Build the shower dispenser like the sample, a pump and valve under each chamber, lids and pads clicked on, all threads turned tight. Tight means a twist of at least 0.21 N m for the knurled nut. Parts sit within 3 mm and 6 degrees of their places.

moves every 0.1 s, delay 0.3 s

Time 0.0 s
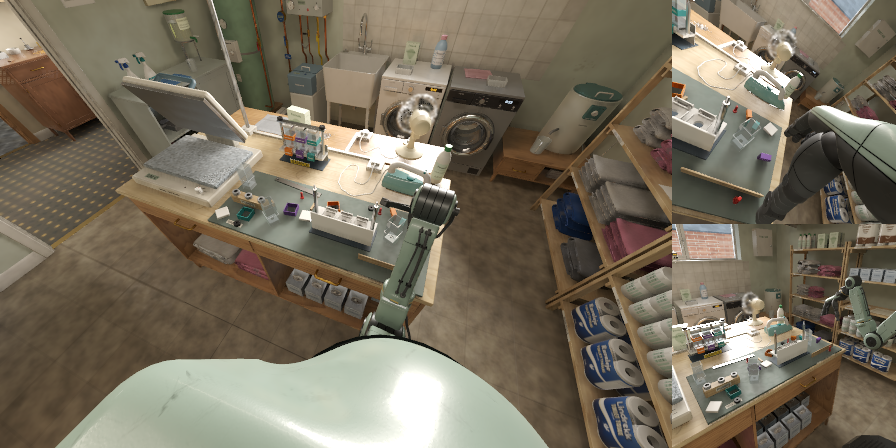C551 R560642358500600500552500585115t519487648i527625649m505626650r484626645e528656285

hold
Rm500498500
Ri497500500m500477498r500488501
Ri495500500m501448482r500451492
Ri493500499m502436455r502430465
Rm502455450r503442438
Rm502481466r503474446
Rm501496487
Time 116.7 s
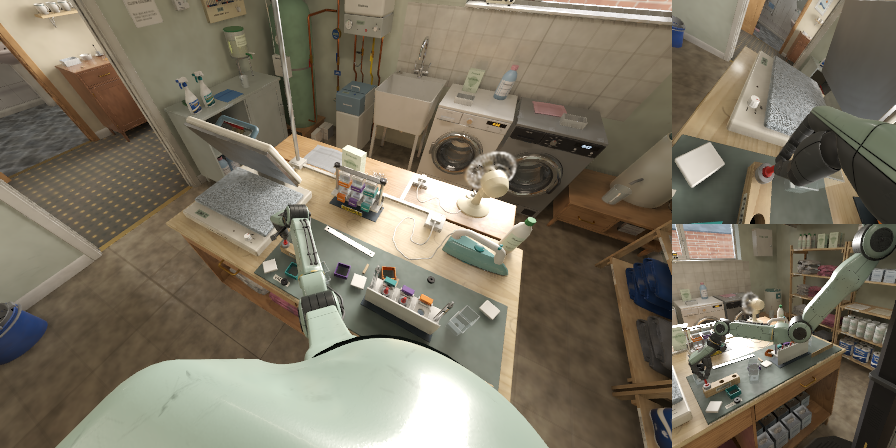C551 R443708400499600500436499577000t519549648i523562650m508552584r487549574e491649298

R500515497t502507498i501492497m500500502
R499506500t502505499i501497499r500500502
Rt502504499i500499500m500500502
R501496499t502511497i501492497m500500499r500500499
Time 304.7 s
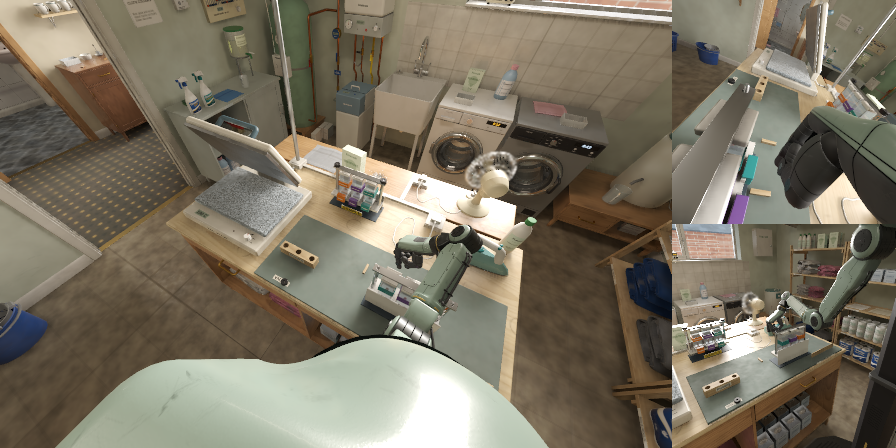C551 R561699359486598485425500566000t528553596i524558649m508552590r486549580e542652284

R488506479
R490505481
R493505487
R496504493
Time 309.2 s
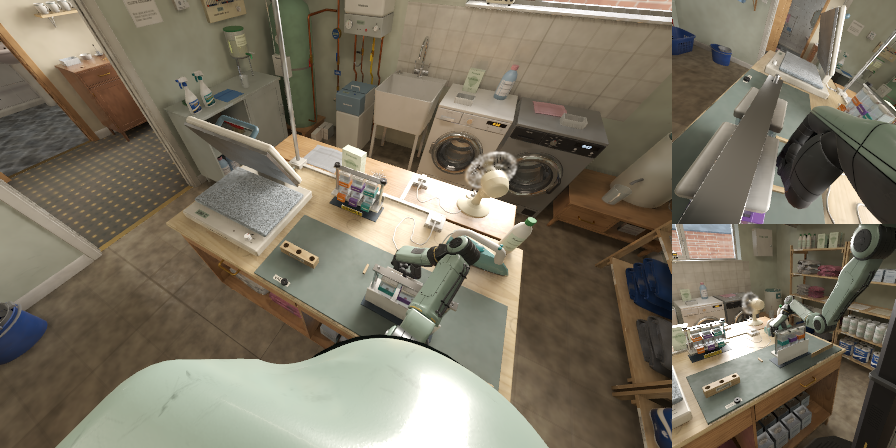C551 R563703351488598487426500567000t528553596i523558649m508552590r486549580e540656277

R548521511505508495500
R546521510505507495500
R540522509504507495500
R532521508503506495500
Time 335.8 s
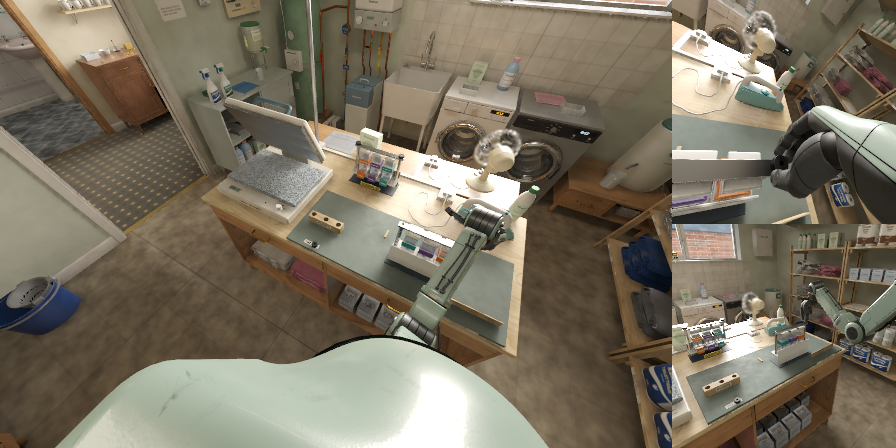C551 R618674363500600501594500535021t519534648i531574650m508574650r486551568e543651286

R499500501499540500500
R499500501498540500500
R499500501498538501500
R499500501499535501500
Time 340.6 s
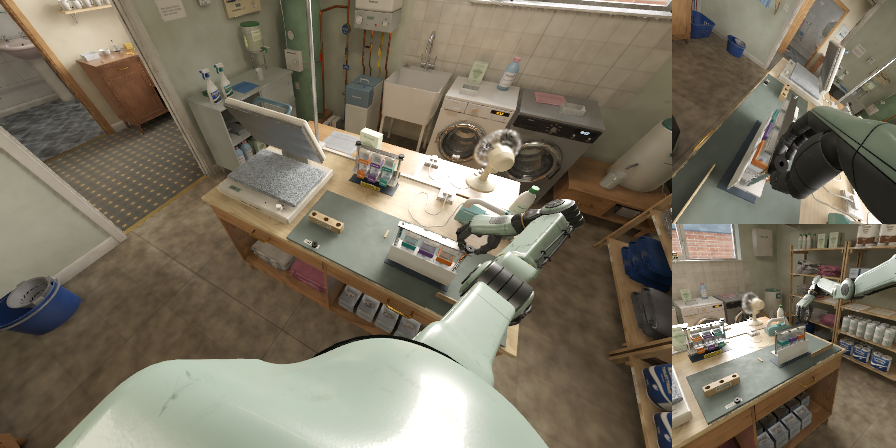C551 R618674363499600500419500559027t519532649i530578650m508579650r486548579e579614296

R500500500501522500500i500500499m500496500
R500500500501523500500i500501500m500495500
R501501500500527500500t501507499i500496499m500499499
R501501500500532500500t502515497i499492499m500496498r500500497
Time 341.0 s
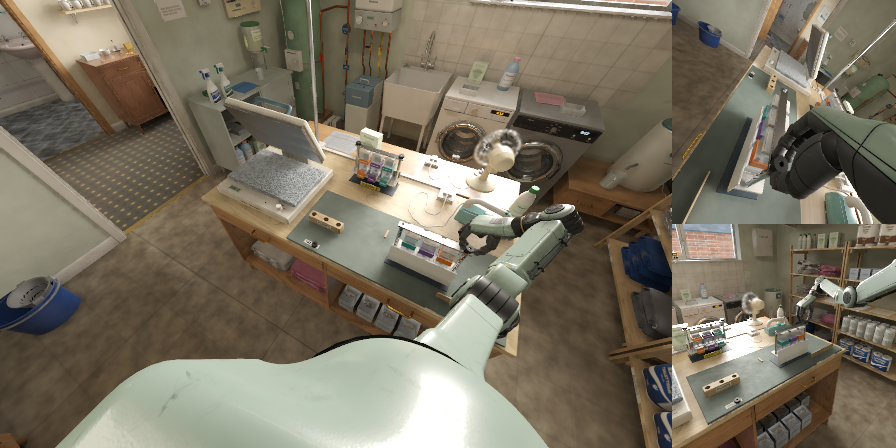C551 R618674363499600500436499577025t519531649i531574650m508575650r486548579e574625291

R500500499500534500500t502520495i499489497m499493496r500500496
R499500500500536499500i498490497
R499501500500538499500t503519495i498489497m500491497r500500497
R499500500500539500500r500500497
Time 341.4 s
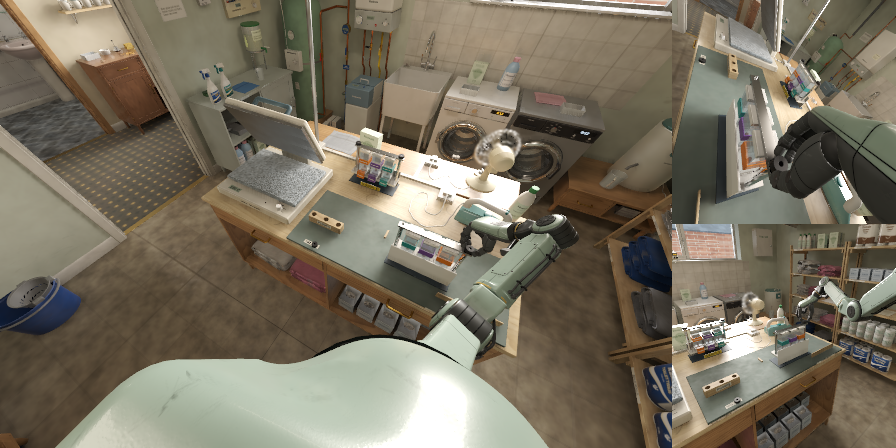C551 R618674363499600500471499596022t519533649i531574650m508574650r486548578e567636286

R499500500500538500500r500500497
R499501500500537499500i498489496r500501497
R499501500499537499500m499491496r500501497
R499500500499537500500
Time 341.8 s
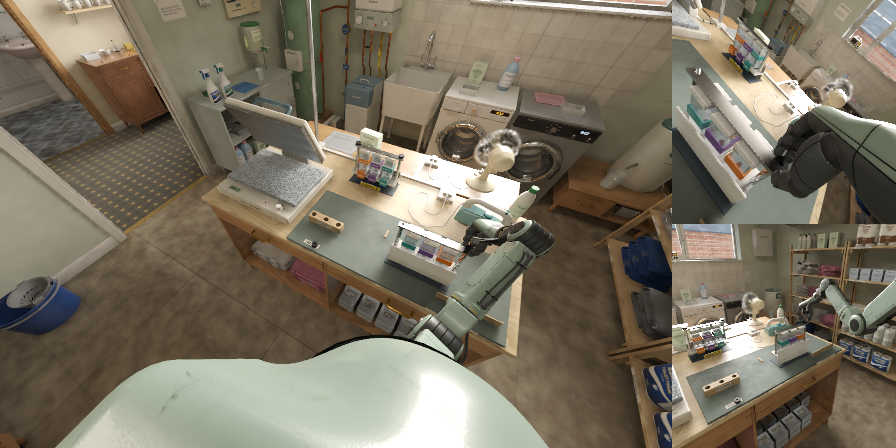C551 R618674363499600501535499594021t518534649i531573651m508574650r486548573e553649280

R499500501499537500500r500501497
R499500501499537500500
R499500500499538499500
R499500501499538499500t504519495r500502499
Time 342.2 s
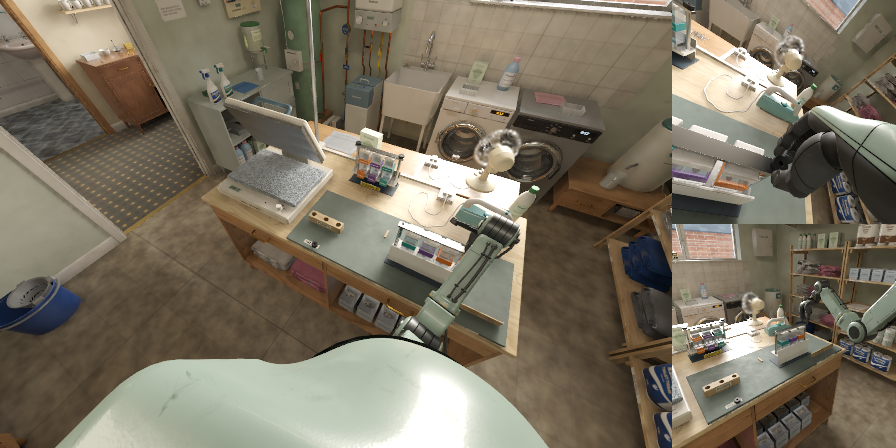C551 R618674363500600501580500560021t518534649i531573650m508574650r486550570e545652282

R499500501499538500500
R499500501499539500500
R499500501498540500500
R499500501498540500500
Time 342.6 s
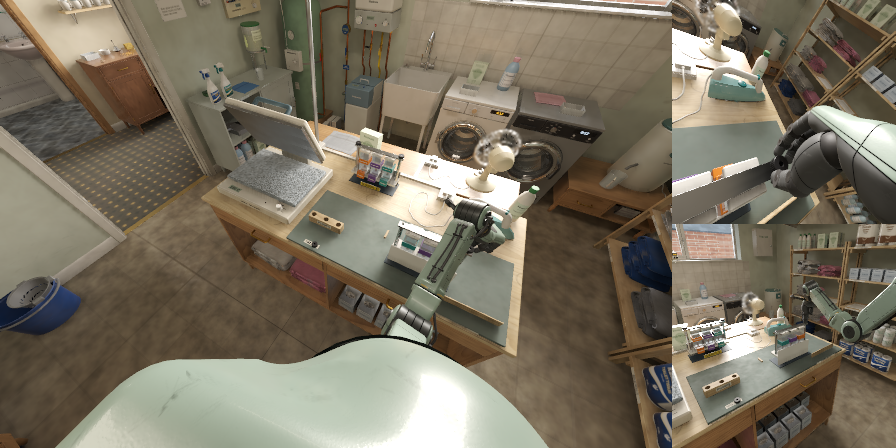C551 R618674363500600502599499514021t518534649i532573650m508574650r486551568e542650288

R499500501499538500500
R499500501499535501500
R499500501499532501500
R499500501499521501500
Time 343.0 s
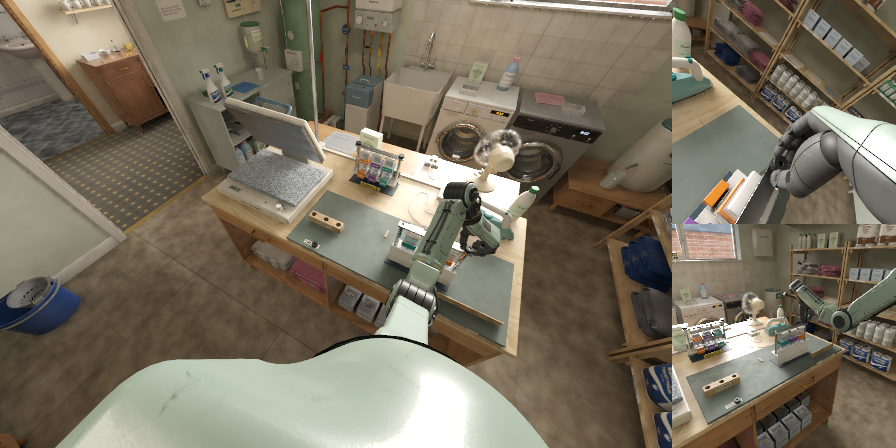C551 R618674363501600501589499455021t519534649i531573650m508574649r486552568e545641300

hold
hold
Rt504516496i498490497m500493497
R499500501499498500500t501507499i499496499m500497499
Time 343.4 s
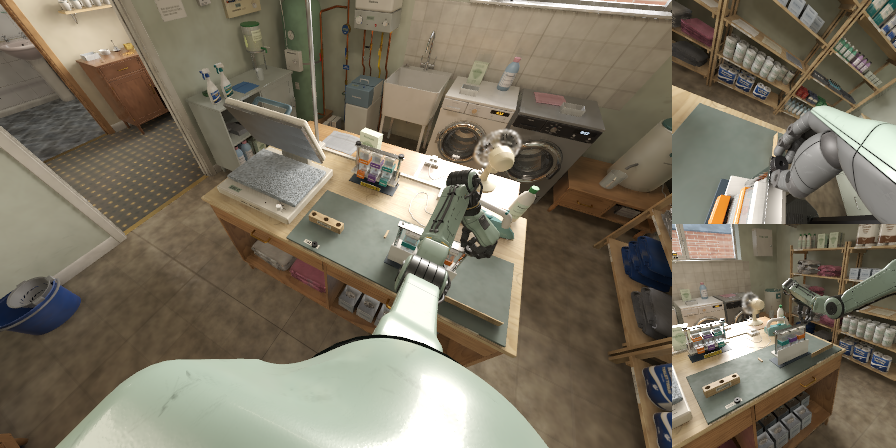C551 R618674363501600500566500425021t518534649i532573650m508574649r486552568e550628310

R499500502500497500500t499500500i499500500m500501500
R499500501500495500500t499499500i500501500
R500500501500484501500
R500500501500473501500t500499500m500500499
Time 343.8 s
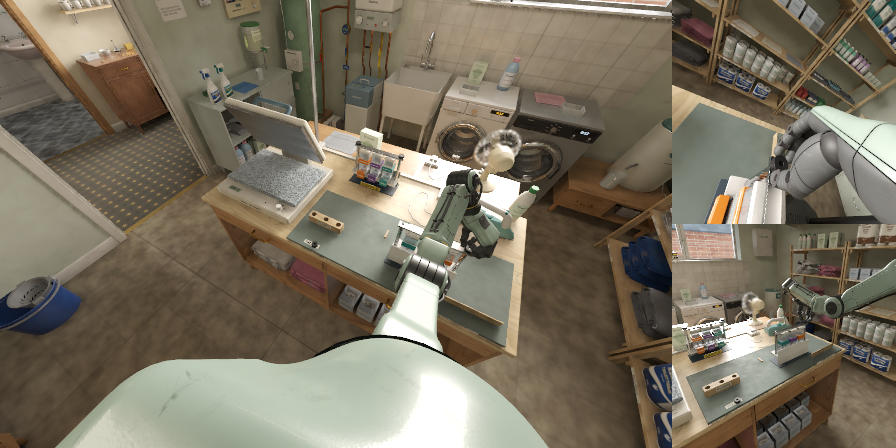C551 R618674363501600500568499426023t519533649i531575651m508575650r486552568e549628310

R500500500500468500500t500497500i500501500m500502500
R499500500500464499500t500495500i500507500m500506500r500499502
R499501500500461500500t501497500i499508499m500507500r500497507
R500501500500461500500t501500500i499505499r500497508
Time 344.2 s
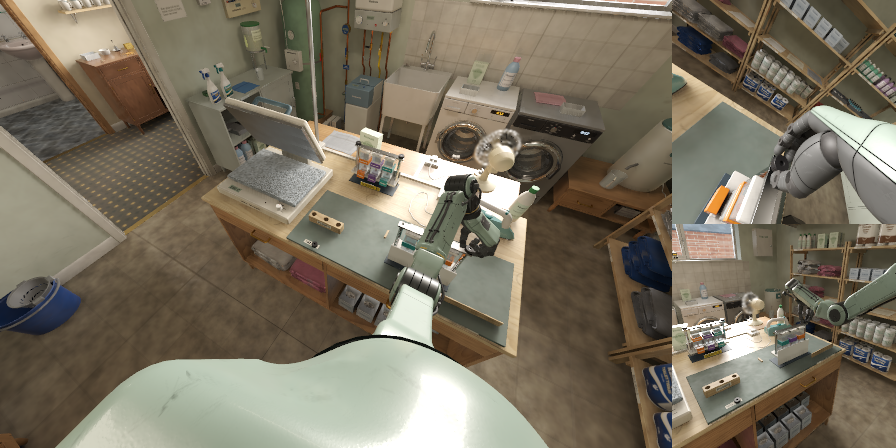C551 R618674363500600500586500448025t518532649i532576651m508576650r486552568e547635305

R501500499500461500500m501501500r500498508
R500500499501461500500
R500501500501462500500i500499500r500500503
R500501500500462500500r500500502
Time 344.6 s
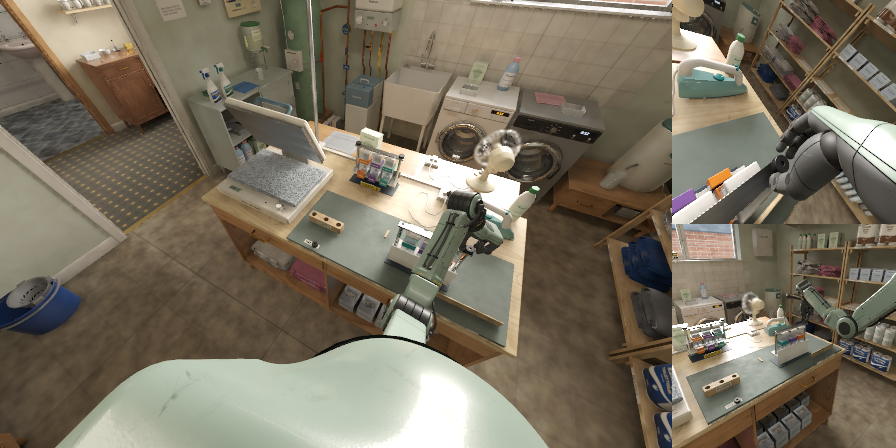C551 R618674363500600499599500512035t519529649i531583650m508583650r486549576e543648290

R500501500500463501500
R500501500501463501500
R501501500501463501500
R501500500500462501500
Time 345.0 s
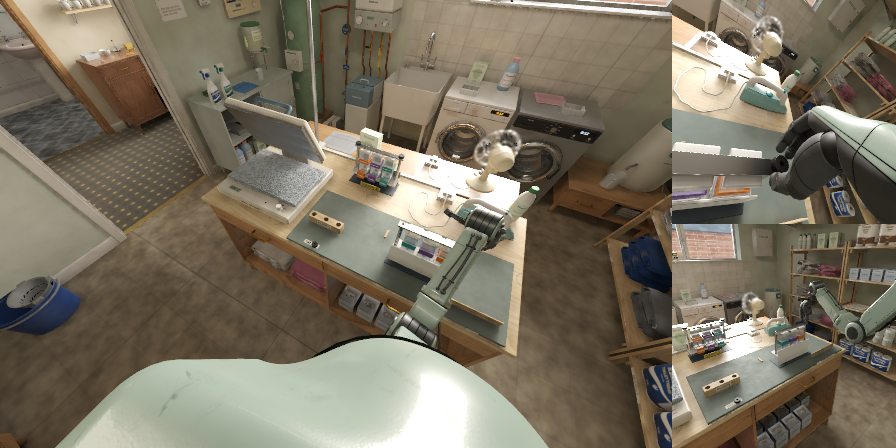C551 R618674364501600500581499559034t519530649i531582650m509582650r486548579e544652284

R501500500500462501500
R500501500500463502500
R500500500500463502500
R500500500500462501500
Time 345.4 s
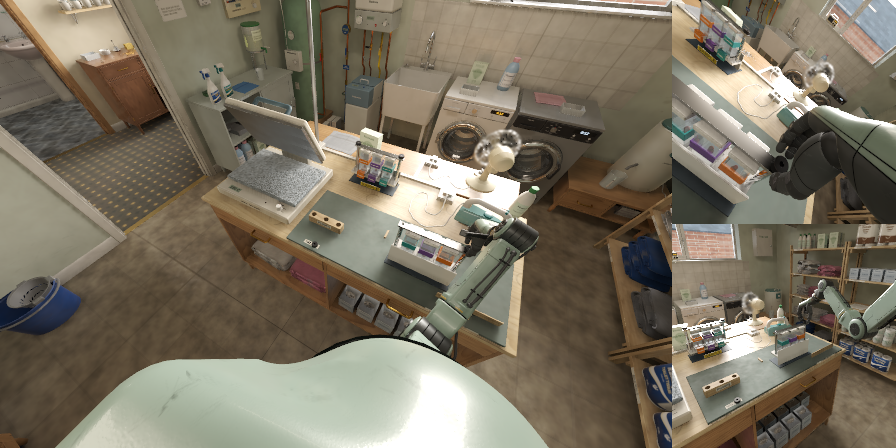C551 R618674364501600500529500596034t519530649i531582650m509582650r486548580e553648281

R500500499500461501500
R500500499500464501500
R500499500500469501500
R499499500499473501500
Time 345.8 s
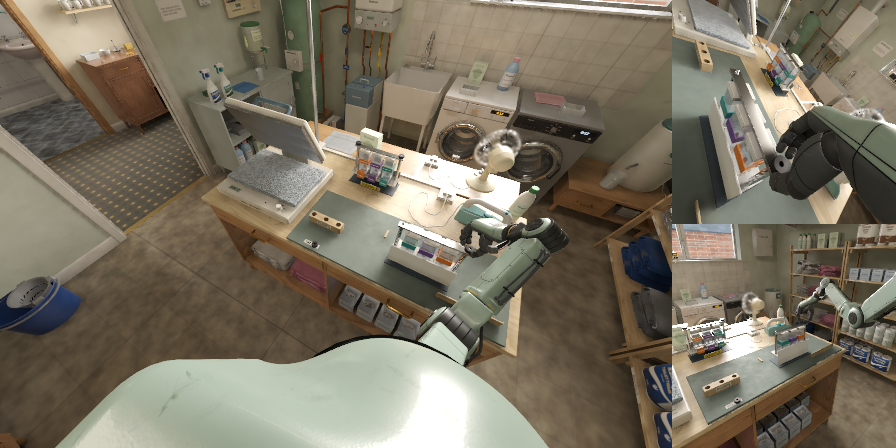C551 R618674364501600500471500596034t519530649i531582650m509582650r486548580e565638285

R500499500499475501500
R500499500500476501500
R500499500500479500500
R500500499500484500500
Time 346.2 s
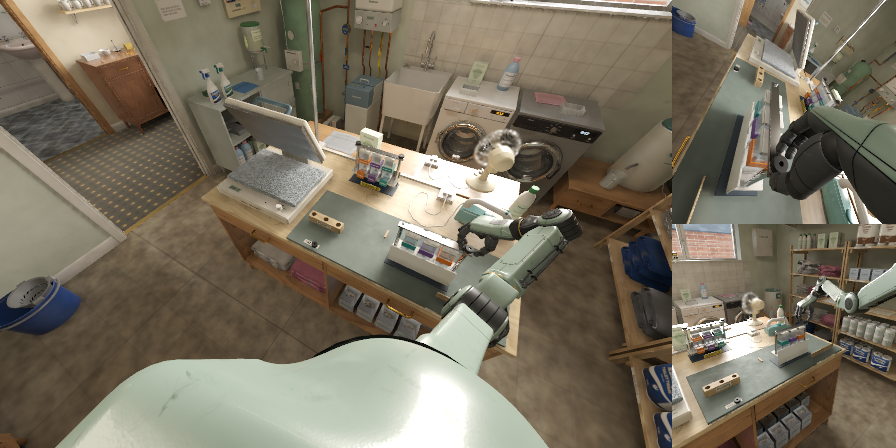C551 R618674364500600500433500575034t519530649i531582650m509582650r486548580e575624292

R499500500500492500500
R499499500
hold
hold
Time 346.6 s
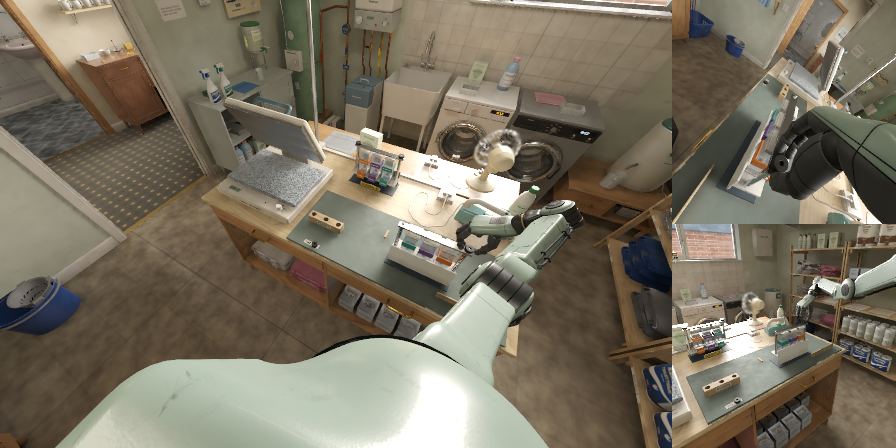C551 R618674363499600501418499557034t519530649i531582650m509582650r486548580e579612297

R500500500500501500500t500504500i500498500m500497500
R500500500500502500500t500506500i500496500m500495500
R500500500500503500500t500506500m500495500
R500500500500504500500t500500499i500496500m500495500
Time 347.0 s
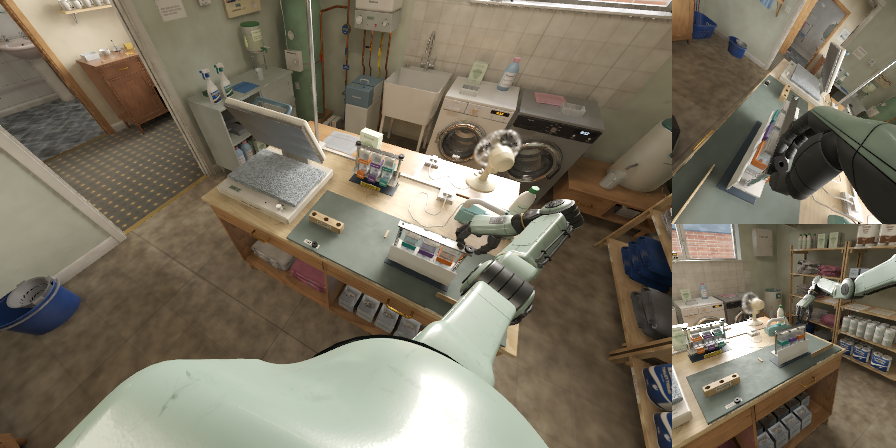C551 R618674364499600500418499557032t519531649i531581650m509582650r486548580e579613297

R500500500500511500500t501499499i500496500m500495500
R499500500500519500500i500496500m500495500
R499500500500523500500i500496500m499500500
R500500500500524500500t501505500i499500500m499498499
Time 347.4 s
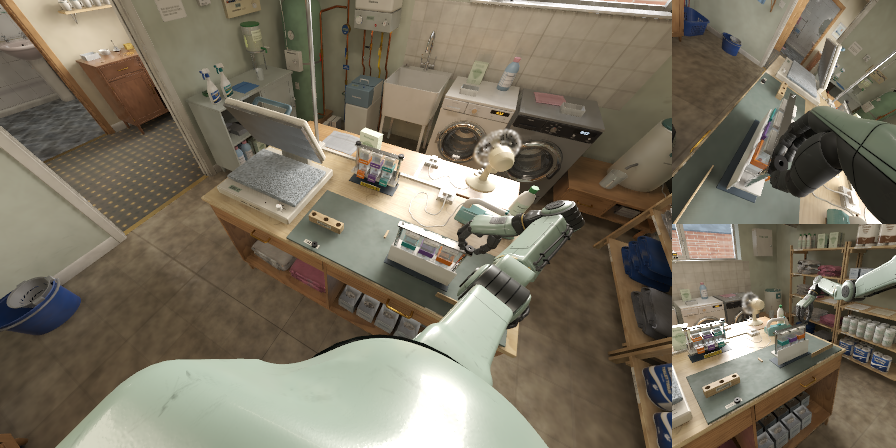C551 R618674363499600500424499565025t519532649i531576650m509576650r486548580e577618295

R501501499500527500500t501512498i499498499m499496498r500500497
R501501500500532500500t502518496i499495498m500492497r500500496
R500500500500534500500t502518495i499493497m500491496
R499500500500536499500i499491497m500490496r500500497
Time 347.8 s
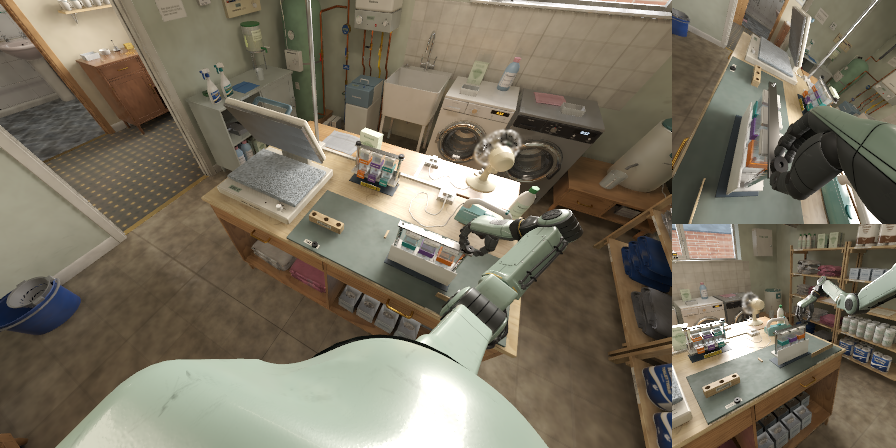C551 R618674364499600500448500585024t519532649i530575650m508575650r486548580e572629290

R499500501500538499500r500500497
R499500501500538500500r500500497
R499500500500538500500t501517495i499492498r500501497
R499500500500538499500r500501497
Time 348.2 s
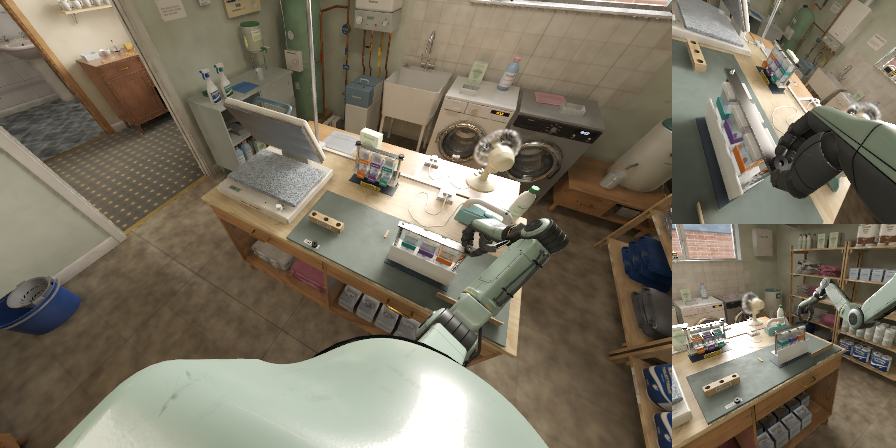C551 R618674363500600500506500600021t519534648i531574649m508574650r487548574e558645281

R499500501500537499500
R499500501500537499500r500501497
R499500501499537500500
R499500501499537500500
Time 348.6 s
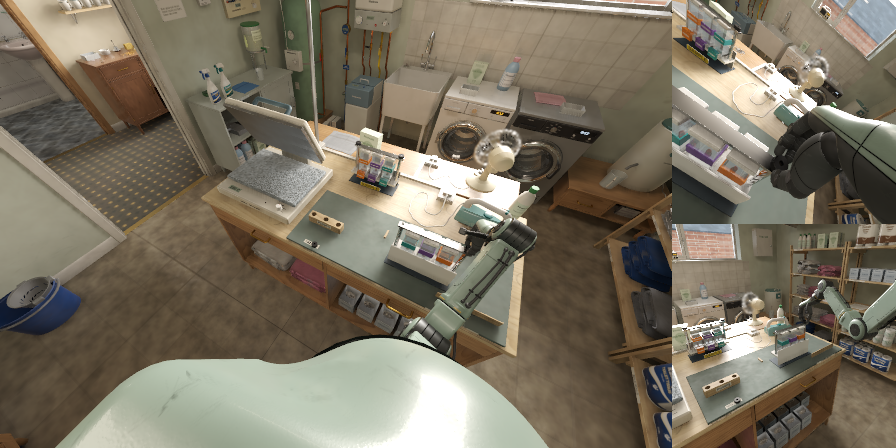C551 R618674363500600501554500584021t519534648i531574649m508574650r486549571e550650280

R499500501499537500500r500502499
R499500501499538499500
R499500501499539499500
R499500501499539500500
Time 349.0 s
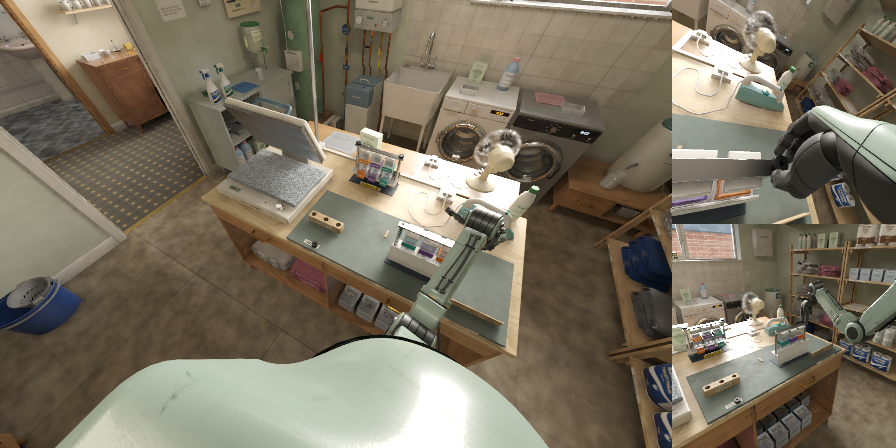C551 R618674363500600501594500535021t519534648i531574650m508574650r486551568e543651285

R499500501499540501500
R499500501498540501500
R499500501498538500500
R499500501499534500500
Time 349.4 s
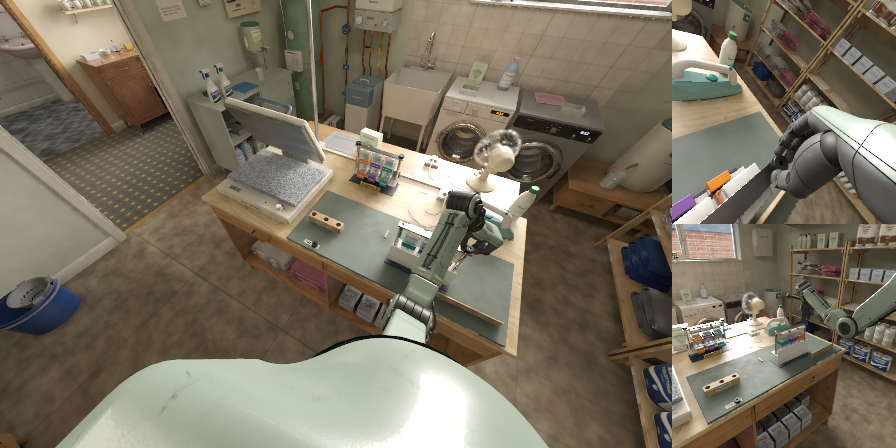C551 R618674363500600502597500476021t519534648i531574650m508574650r486552568e543644297

R499500501499532501500
R499499501499521501500
R500499501499508501500
hold
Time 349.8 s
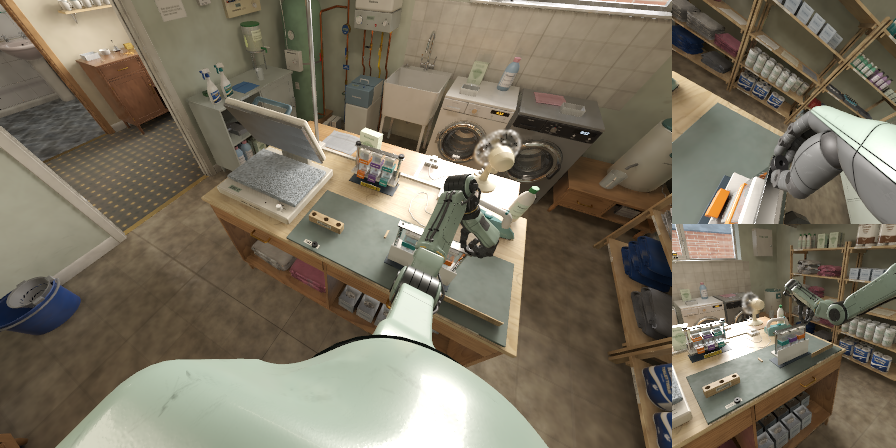C551 R618674363501600501571500430021t519534648i531574650m508574650r486552568e549630309

hold
R499500501500498500500t502510498i499495499m500494498
R499500501500497500500t500502500i500499500m500499500
R499499501500497500500t500499500i500501500m500501500
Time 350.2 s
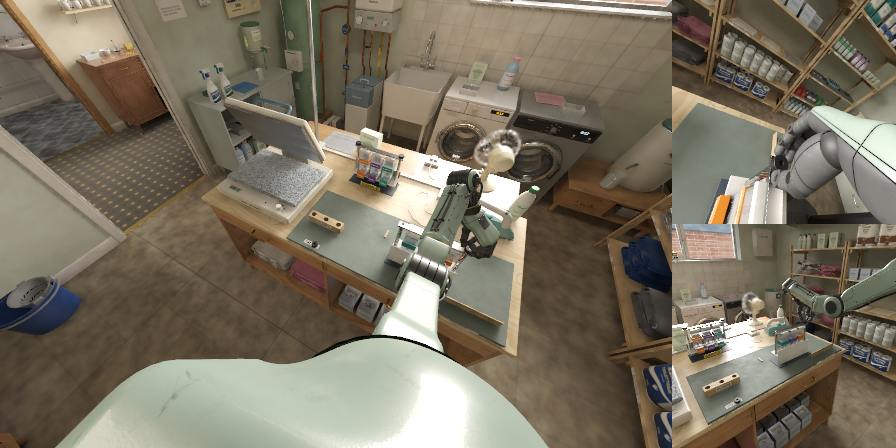C551 R618674363501600500566499425021t519534648i531574650m508575650r486552568e550627311

R500500501500495501500
R500500501500485501500t500499499i500500499m500500499
R500500500500473500500t500499500i500501500m500500499
R499500500500468499500t500496500i500504500m500503500
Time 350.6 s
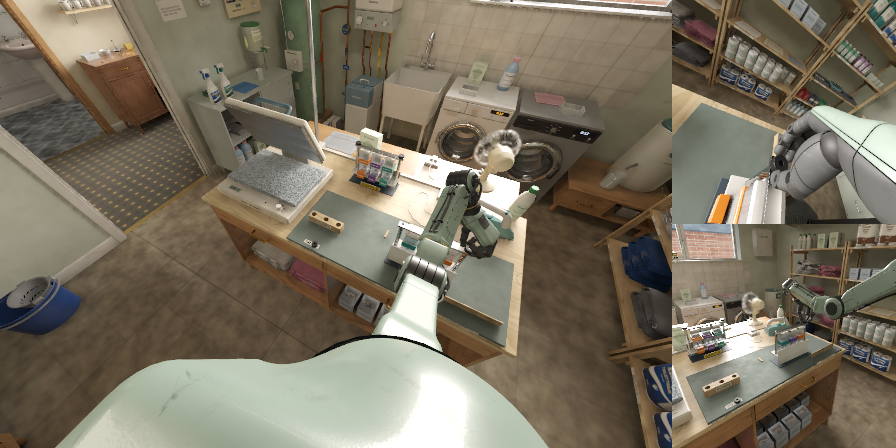C551 R618674363500600500570500428025t519533648i532576650m508577650r486552568e549629310

R499500499500465500500t500497500m500504500
R500500500500462500500t500499500
R500501500500460500500i500502500m500503500r500499502
R500501500500461500500r500497507
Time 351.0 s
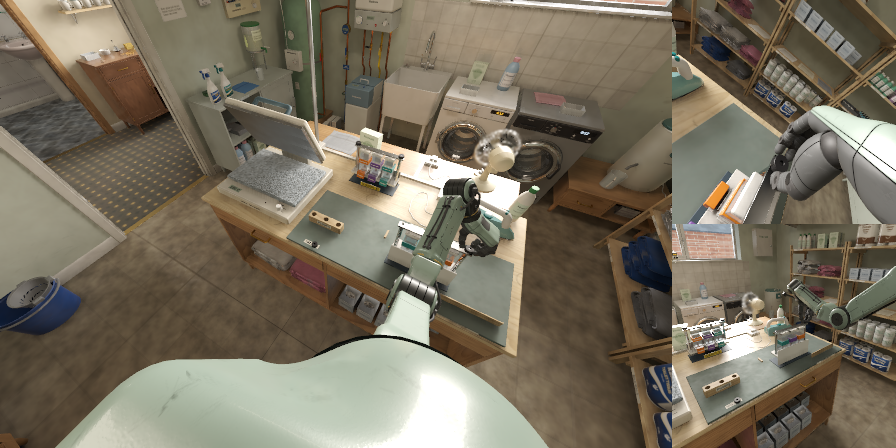C551 R618674364500600500594500467031t519530648i532579650m508580650r486552568e544641300

R500500499501461500500i499502500r500497508
R500500499501462500500r500498508
R500501500500462500500t501500500
R501501500500462501500r500500503
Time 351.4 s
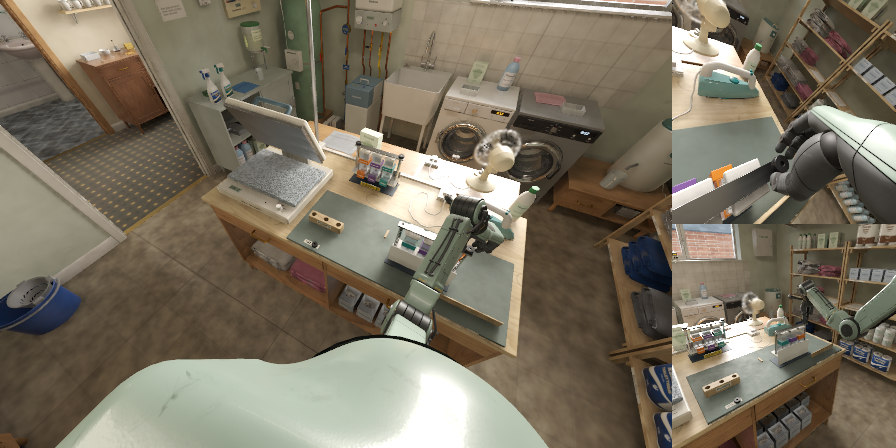C551 R618674364500600500598500519032t519530648i532581650m508582650r487550572e542648290

R501501500501463501500
R500501500501463501500r500500501
R500501500500463501500
R501500500500462501500
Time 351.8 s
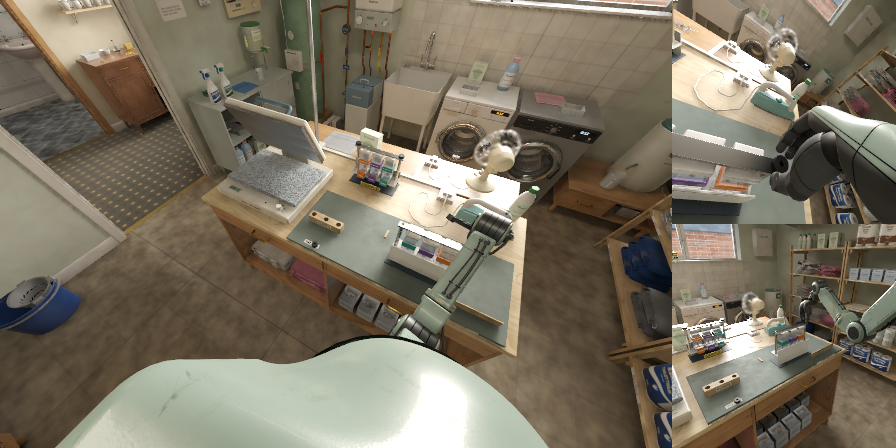C551 R618674363501600500571500570033t519530648i531582650m508583650r487549579e545652282

R500500500500462502500
R500500500500463502500
R500500500500462501500
R500500500500461501500
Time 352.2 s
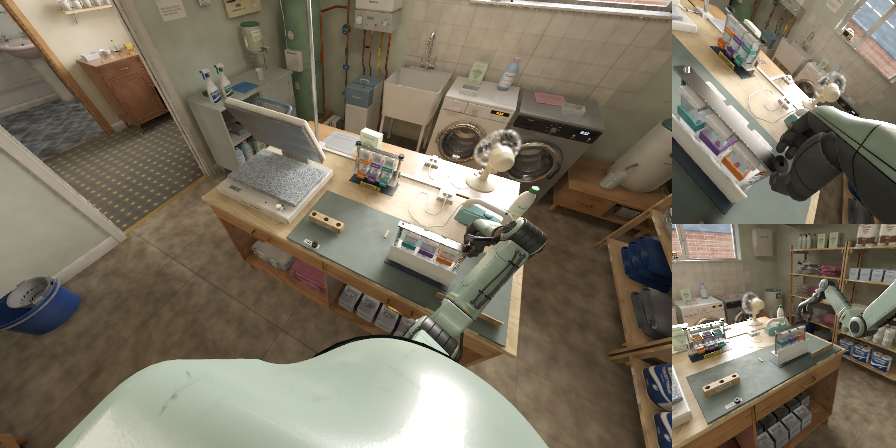C551 R618674364501600500515500599033t520530648i531582650m508583650r487548579e556647281

R500500500500464501500
R500499500500469501500
R499499500500473501500
R500499499499475501500
